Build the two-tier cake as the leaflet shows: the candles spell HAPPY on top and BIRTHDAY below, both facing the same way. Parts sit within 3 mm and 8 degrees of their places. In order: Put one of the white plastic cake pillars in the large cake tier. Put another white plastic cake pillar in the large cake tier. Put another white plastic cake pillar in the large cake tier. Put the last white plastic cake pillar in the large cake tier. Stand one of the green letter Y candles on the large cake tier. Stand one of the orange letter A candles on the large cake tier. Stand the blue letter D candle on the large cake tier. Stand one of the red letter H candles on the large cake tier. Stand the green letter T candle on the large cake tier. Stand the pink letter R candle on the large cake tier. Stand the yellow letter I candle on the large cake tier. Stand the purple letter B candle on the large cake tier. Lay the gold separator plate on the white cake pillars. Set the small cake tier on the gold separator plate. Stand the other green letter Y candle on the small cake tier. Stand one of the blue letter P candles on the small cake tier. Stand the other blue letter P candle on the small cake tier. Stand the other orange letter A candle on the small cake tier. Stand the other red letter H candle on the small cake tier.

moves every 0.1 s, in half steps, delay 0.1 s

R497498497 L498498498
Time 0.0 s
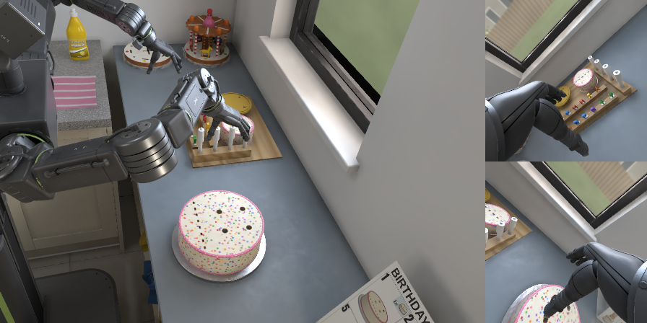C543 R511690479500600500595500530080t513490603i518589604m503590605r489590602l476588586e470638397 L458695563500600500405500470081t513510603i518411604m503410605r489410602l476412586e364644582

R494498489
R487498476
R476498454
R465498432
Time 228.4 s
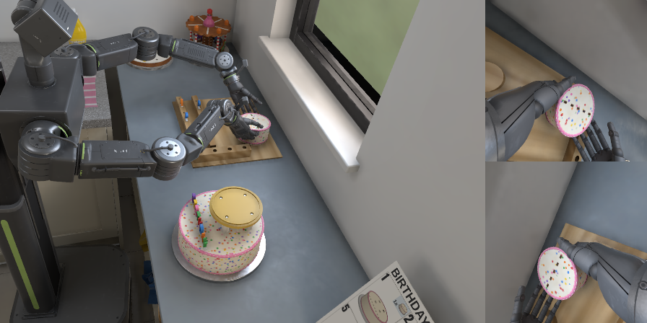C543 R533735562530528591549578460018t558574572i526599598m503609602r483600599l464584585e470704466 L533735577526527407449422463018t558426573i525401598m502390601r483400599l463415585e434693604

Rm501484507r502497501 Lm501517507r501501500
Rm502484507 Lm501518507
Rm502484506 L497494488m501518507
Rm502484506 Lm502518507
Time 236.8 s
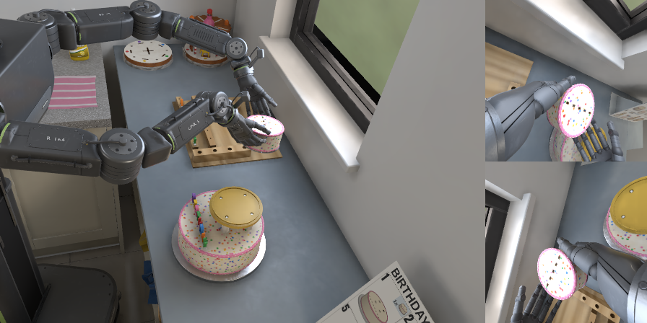C543 R531693499547528584540578452016t558574572i526599598m505605604r484600599l464584585e451663418 L534693514507527404443422474016t558426573i526401598m504394603r483401599l463415585e442652561

B495491491
Lm502513505 B495491491
B496491491
B496492492
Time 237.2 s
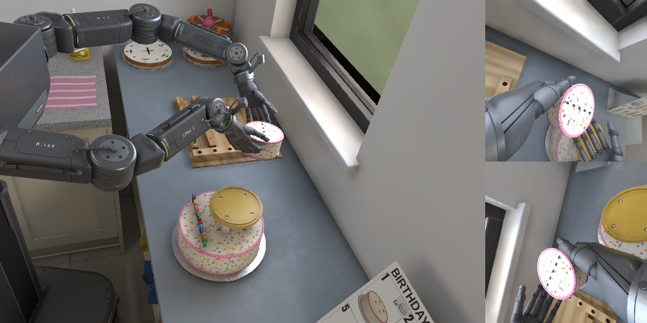C543 R530693492549528582539578451016t558574572i526599598m505605604r484600599l464584585e447663412 L533693506504527404442422476016t558426573i526401598m505394603r483401599l463415585e442653555

B496493493
Lm500512505 B496493493
B497494494
Rm500487505 B498496496
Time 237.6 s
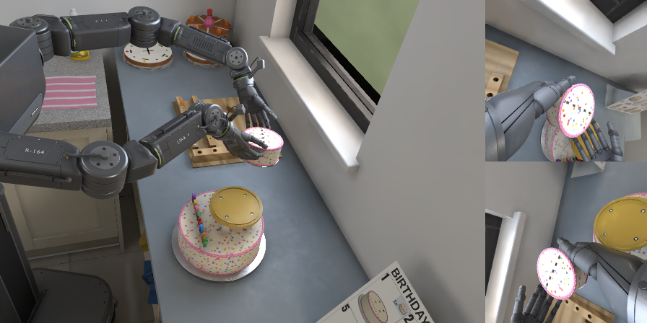C543 R529693485551528581538578450016t558574572i526599598m505605604r484600599l464584585e444663407 L532693500502527404442422477016t558426573i526401598m505394603r483401599l463415585e442653550

B499497497
hold
Rm501487504 Lm501514505 B499499499
B499498497
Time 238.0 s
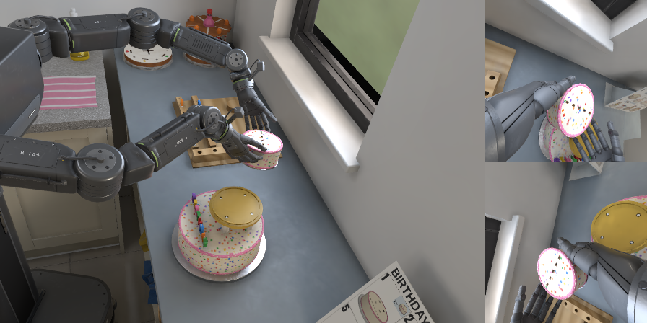C543 R529693483551528581538578450016t558574572i526599598m504605604r484600599l464584585e444663406 L532693498501527404442422477016t558426573i526401598m505393603r483401599l463415585e442653549

B498495495
B496493493
Lm500513505 B496492493
Rm500487505 B496492493
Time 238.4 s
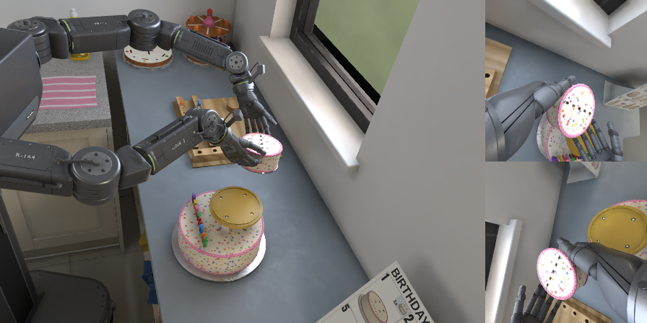C543 R527693477553528580537578449016t558574572i526599598m505605603r484600599l464584585e441663401 L531693492500527404441422479016t558426573i526401598m505394603r483401599l463415585e442652545

B497494494
B498496496
hold
Rm500487506
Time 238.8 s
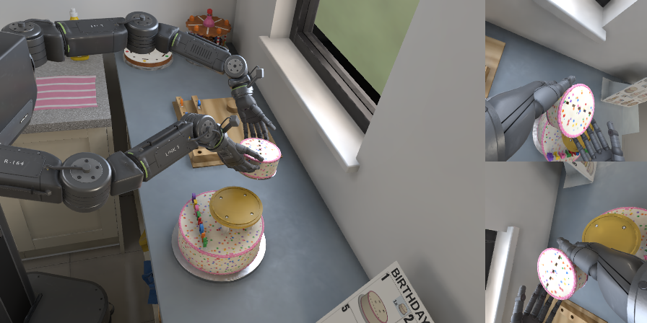C543 R526693473554528580536578449016t558574572i526599598m505605603r484600599l464584585e439663399 L530693488498527404441422479016t558426573i526401598m504394603r483401599l463415585e442653542

hold
Rm501487506
hold
hold
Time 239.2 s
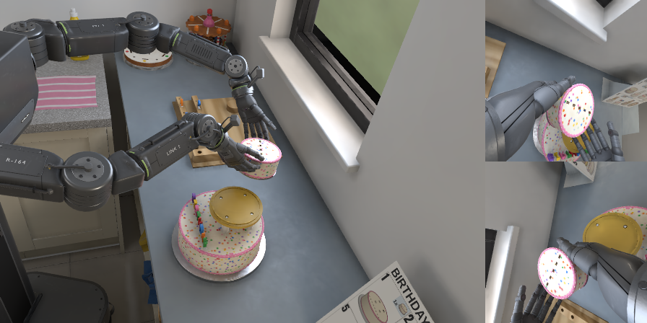C543 R527693474554528580536578449016t558574572i526599598m505607603r484600599l464584585e439663399 L531693488498527404441422479016t558426573i526401598m504394603r483401599l463415585e442653542

hold
hold
R495494503 L494494489
R490494494503496497500 L489496480498500500500m501513505
R488496480503492497500m500486505 L483496469498496498500
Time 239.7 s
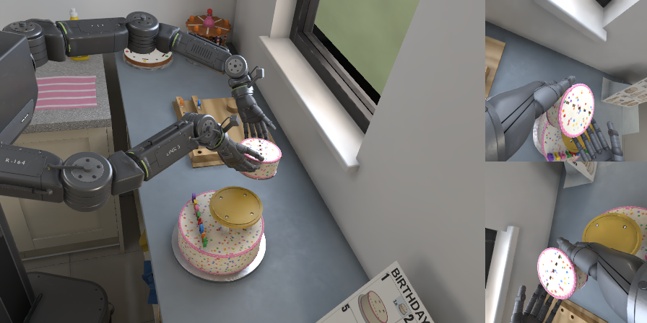C543 R527693473554528580536578449016t558574572i526599598m505606604r484600599l464584585e439663398 L531693488498527404441422479016t558426573i526401598m504394603r483401599l463415585e442652542

R480496465503488497500 L475496452498494498500
R477498450504486499500 L467496440498490498500
R472498436504484499500 L460498427498488500500
R468500427504482499500e488508415 L453498416496486501500
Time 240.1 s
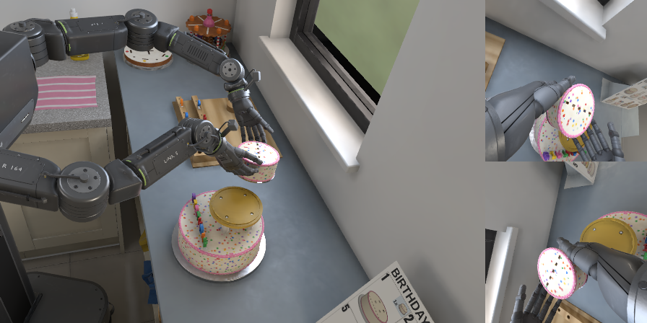C543 R524694467550527582539578451016t558574572i526599598m504606604r484600599l464584585e439665388 L528694482504527404442422476016t558426573i526401598m505394603r483401599l463415585e441650545

R467500421503480497500 L452498410496484501500
R466500417503478497500 L452498408496482499500e510450481
R466500419504478499500m501487504 L451498406498482498500e516438468
R467500421502478500500 L452500410498484500500e521434455
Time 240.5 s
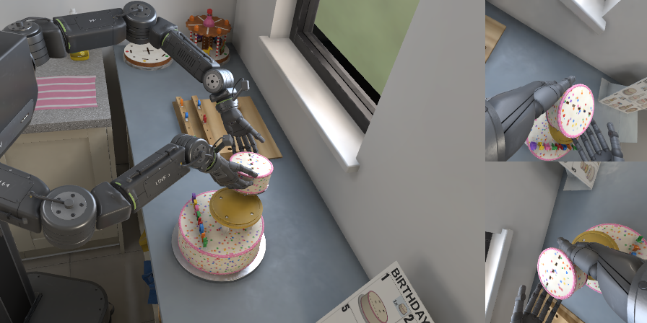C543 R519694454542527587543578455016t558574572i526599598m504606604r484600599l464584585e435666373 L521694469514527405445422470016t558426573i526401598m505394603r483401599l463415585e441642543

R470502429502480500500 L456502419498486500500e522446450
R473506442504482499500 L462506430496490501500e520462453
R479512461m501487505 L471510449496494499500e517488466
R486516481 L481514467e514508479
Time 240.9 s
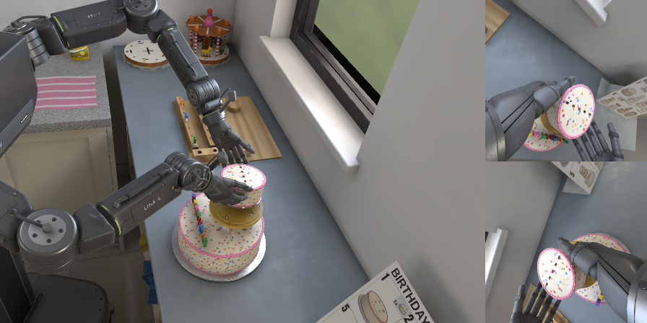C543 R515696442533527590547578459015t558574572i526599598m505604603r484600599l464584585e431667363 L516696457522527406448422465016t558426573i526401598m505395604r483401599l463415585e444634536

R491512496502494498500 L486512481
R495504503502496498500m501487505
hold
Rm501487505
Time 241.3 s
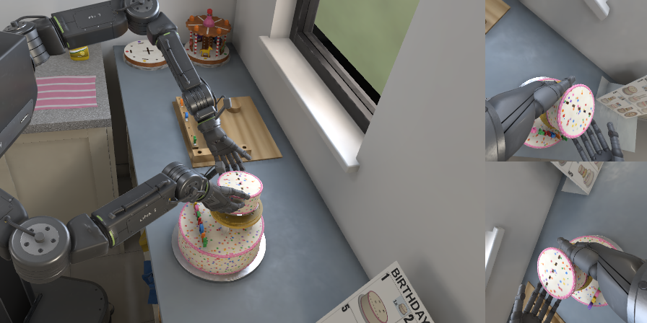C543 R514698440532527591548578460016t558574572i526599598m505605603r484600599l464584585e430668361 L515698455523527406448422465016t558426573i526401598m505395603r483401599l463415585e444635536

L492496491498500498500
Rm501488505
hold
hold
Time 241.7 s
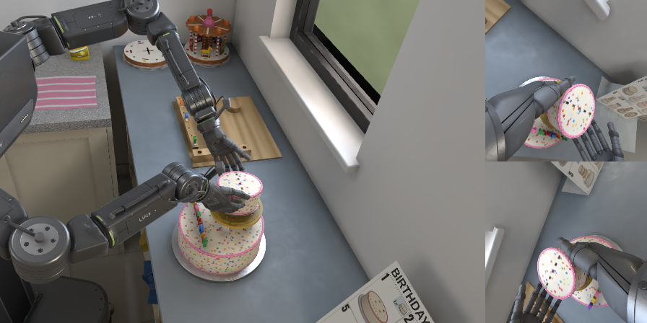C543 R514698440532527591548578460016t558574572i526599598m505605603r484600599l464584585e430668361 L514698455523527407448422465016t558426573i526401598m505395604r483401599l463415585e444635536

Rm500488506
hold
hold
Rm500487505 Lm501512505
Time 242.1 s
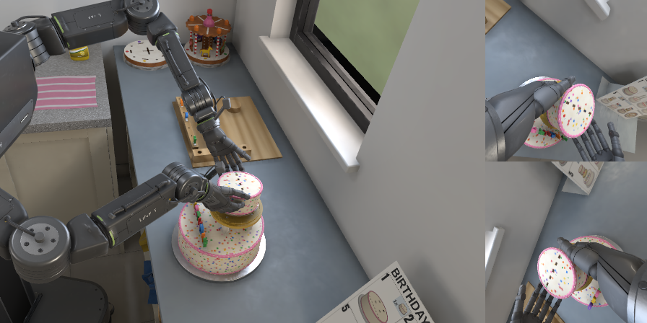C543 R514698440532527591548578460017t558574572i526599598m505607604r484600599l464584585e430668361 L515698455523527407448422465016t558426573i526401598m505395604r483401599l463415585e444635536

Rm500488505
hold
Rm501488505
hold
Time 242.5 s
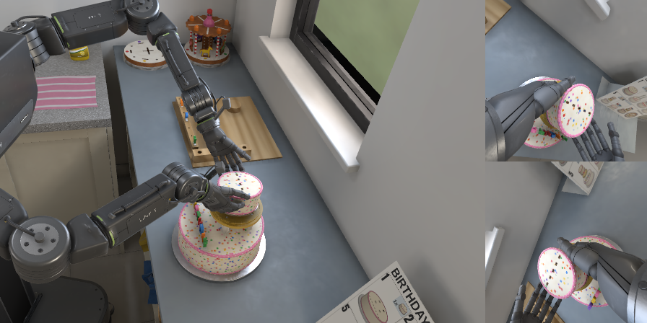C543 R514698440532527591548578460016t558574572i526599598m504607604r484600599l464584585e430668361 L515698455523527407448422465016t558426573i526401598m505394603r483401599l463415585e444635536

Rm501488504
Lm501513506
R493498506503496495500 L492498491497500497500
R493502506505496493500m501487504 L490500492498500492500
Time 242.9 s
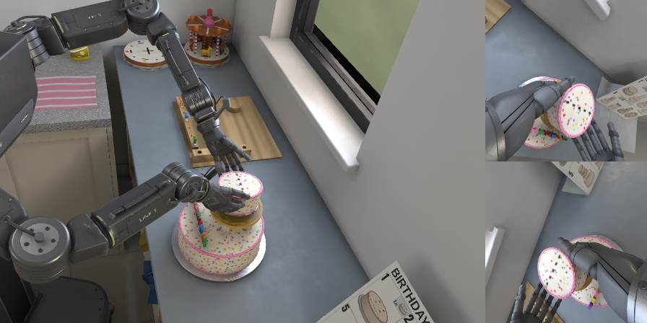C543 R514698440532527591548578460016t558574572i526599598m505606603r484600599l464584585e430668361 L515698455523527407448422465016t558426573i526401598m505394604r483401599l463415585e444635536

R491504504504494489500 L488502490500500490500m501514505
R491504504503494487500m500486505 L488504490499498488500
R491508504 L490506492497498488500
R493514506 L492510491e500546510
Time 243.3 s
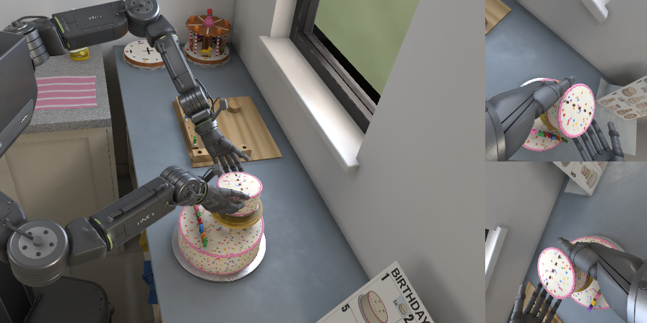C543 R514699440531525592553575461016t558574572i526599598m505606603r484600599l464584585e429670360 L514699455526527407445425463016t558426573i526401598m505394604r483401599l463415585e444639538

R495516507 L494514493e501542506
R495516507503498497500 L496514493e502536502
R495510505m501486506 L497510495m500513505
R495504505
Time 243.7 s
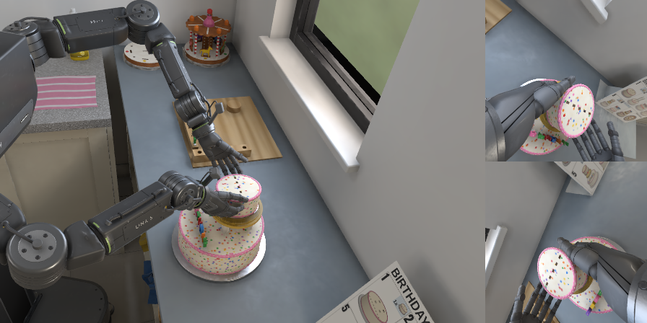C543 R513702440531525592554575461016t558574572i526599598m504606603r484600599l464584585e428672360 L513702455527526407444426463016t558426573i526401598m505394604r483401599l463415585e444645540

Lm500513504
Rm501487505
Rm501488505
hold
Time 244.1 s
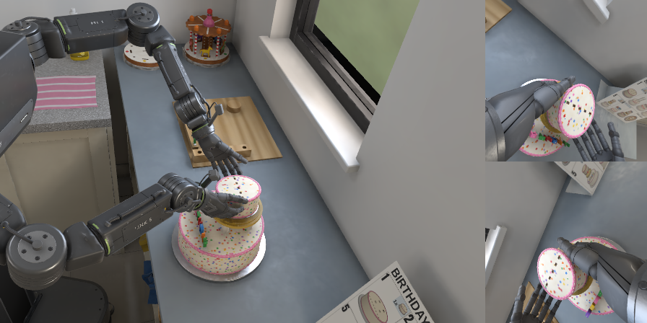C543 R513703440531524592555574462015t558574572i526599598m505605604r484600599l464584585e428672360 L513703455528526407444426463016t558426573i526401598m505395604r483401599l463415585e444646540

R495496505
R494496501 L497494497
R495496495i501509495m500501500r499509495l498508495 L497494503i501491494m500500501r499490495l498493496e498506502
R494496491i501510494m500504498r499510494l498509495 L497494507m500497499r499489494l498492496e495510507
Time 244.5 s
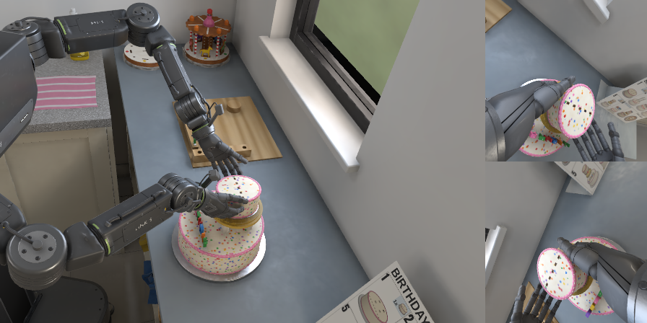C543 R513703439531524592555574462015t558574572i526599598m505604604r484600599l463584585e428672360 L513703455527526407444426463015t558426573i526401598m504396604r483401599l463415585e443646540

R495496487i501508495m500507497r499508495 L496496511i501492495m501494498e496516509
R496496482m500507496 L497496515m501493496e492510512
R496496482m499507495 L498494517m500492495e491508514
R497494484m499505496 L497492515m500493496e494504510
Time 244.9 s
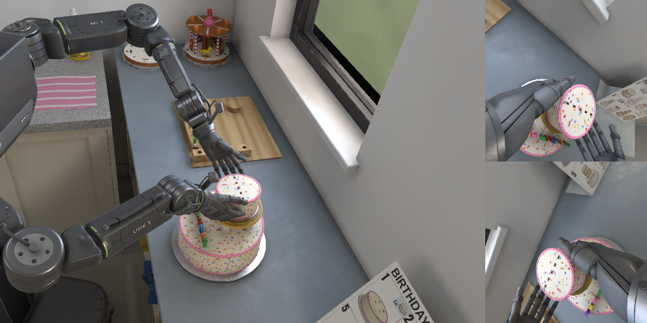C543 R513702437531523592555575463024t558574572i527609592m505612601r483609593l462593580e427672358 L513702457527525407443426464023t558426573i527391592m505389601r482390593l461407581e442648543

R497482486 L498482511m500496497e494504510
R496466493 L497470507e495498507
R492444493496498499500m500501499 L497452503
R483418489490496500500 L496428499
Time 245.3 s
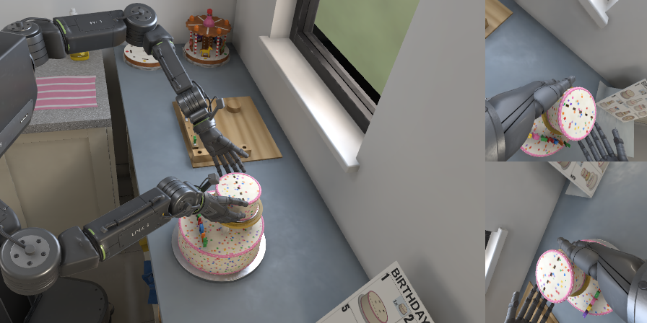C543 R513699435531523592555575463026t558574572i527609592m505616598r483609593l461593580e427669357 L513699459527525407443426464026t558426573i527391592m505384597r482390593l461407581e441647545

R471414480480492500500 L496422499
R459428470469488500500 L496428499
R450454466461484500500 L496450499
R445478463457482501500 L496472499
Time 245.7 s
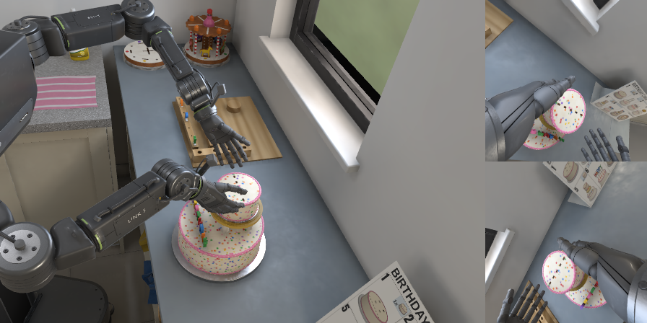C543 R508687432527534590557570457026t558574572i527609592m505616597r483609593l462593580e426661352 L513687459527525407443426464026t558426573i527391592m505384597r482390593l461407581e439643546

R445496463457482501500
R444508461455482500500
R446514460455482500500e487468478 L498498498
R448516460455482501500 Le505498493
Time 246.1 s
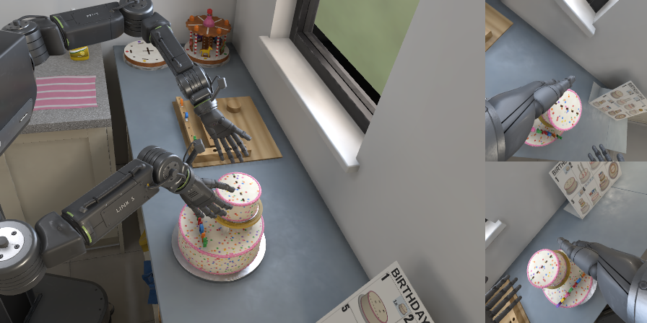C543 R500687426518556581562558446026t558574572i527609592m505616597r483609593l462593580e423655348 L513685459527525407443426464026t558426573i527391592m505384597r482390593l461407581e439642546

R452518457455482501500
R455518454455482501500
R461518451455482501500e491472488
R465518450455482501500e492464491
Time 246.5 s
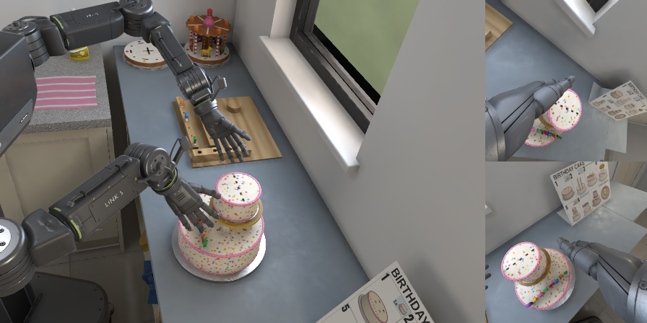C543 R492691418511574566567543440026t558574572i527609592m505616597r483609593l462593580e421651345 L513685459527525407443426464026t558426573i527391592m505384597r482390593l461407581e439642546

R469518449455482501500e492452493
R472518447455482501500e493450495
R477518442455482501500e493452497
R479518441455482500500e494454499
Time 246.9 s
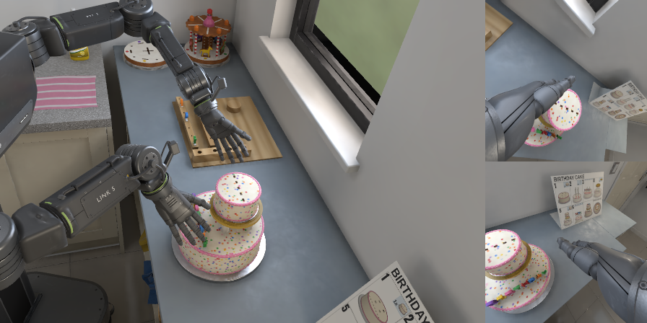C543 R487695409505589546573528438026t558574572i527609592m505616597r483609593l462593580e420643344 L513685459527525407443426464026t558426573i527391592m505384597r482390593l461407581e439642546

R483520438455482500500e494456501
R483520438455482500500e495454505
R485520440457484501500e498456509
R486518444459484501500e498456511
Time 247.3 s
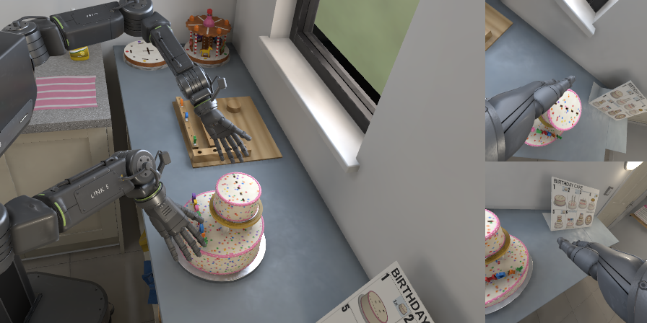C543 R484698398501597522580512441026t558574572i527609592m505616597r483609593l462593580e418636344 L513685459527525407443426464026t558426573i527391592m505384597r482390593l461407581e439642546

R487516452464486502500e501462512
R490512461471490500500
R492508473480494500500
hold
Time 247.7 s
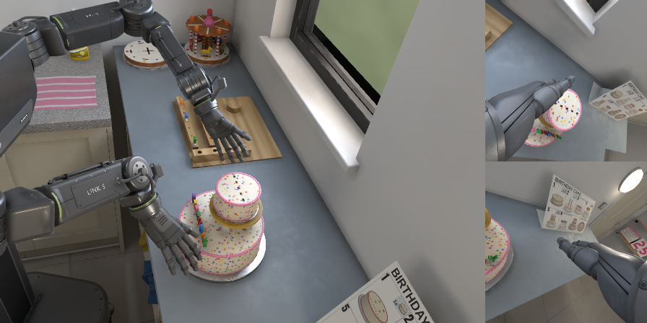C543 R483701390500600503584502445026t558574572i527609592m505616597r483609593l462593580e418631345 L513685459527525407443426464026t558426573i527391592m505384597r482390593l461407581e439642546

hold
hold
hold
hold
hold
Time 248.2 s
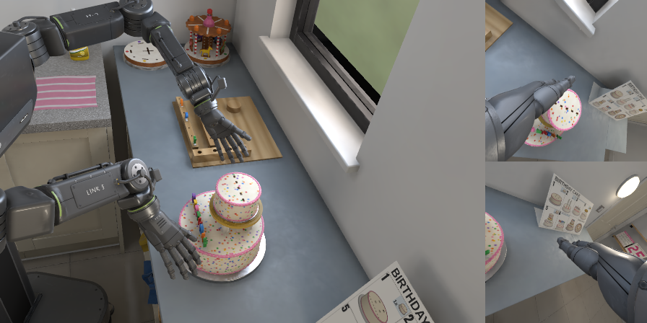C543 R482702388500600500584500446026t558574572i527609592m505616597r483609593l462593580e418631345 L513685459527525407443426464026t558426573i527391592m505384597r482390593l461407581e439642546

hold
L498500500
hold
hold
R498498502 L496498501
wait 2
Ll500500499
Lt503508505i497502502m499506504r500501501
